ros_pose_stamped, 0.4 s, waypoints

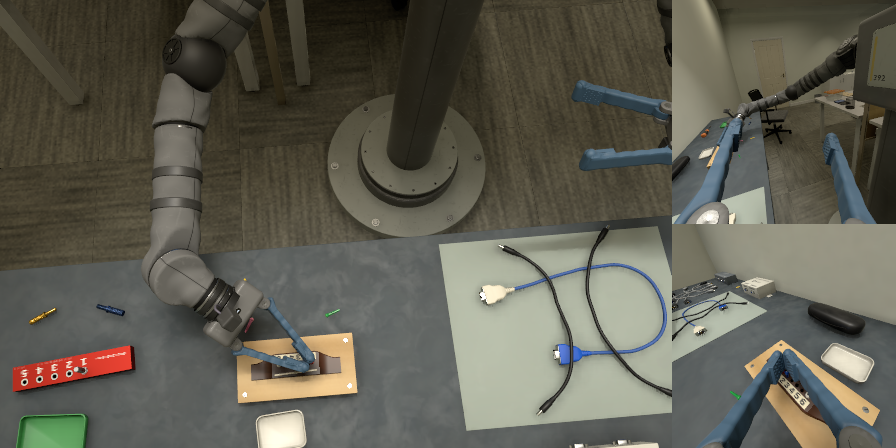R 725 -317 67, 52 74 -42, 82 -57 0, 0. L 442 102 295, -20 -98 -7, -93 21 -29, 124. Camera 815 -258 1001, -33 0 -95, 5 100 -1
right_pose: {position: {x: 0.7250, y: -0.3172, z: 0.0669}, orientation: {x: -0.748, y: -0.391, z: -0.476, w: 0.247}}
right_gripper: {position: 0.0000}
left_pose: {position: {x: 0.4416, y: 0.1025, z: 0.2946}, orientation: {x: 0.374, y: -0.629, z: 0.506, w: 0.458}}
left_gripper: {position: 0.1240}

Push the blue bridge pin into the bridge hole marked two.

right_pose: {position: {x: 0.7282, y: -0.3196, z: 0.0608}, orientation: {x: -0.748, y: -0.391, z: -0.476, w: 0.248}}
left_pose: {position: {x: 0.4415, y: 0.1026, z: 0.2946}, orientation: {x: 0.374, y: -0.629, z: 0.506, w: 0.458}}
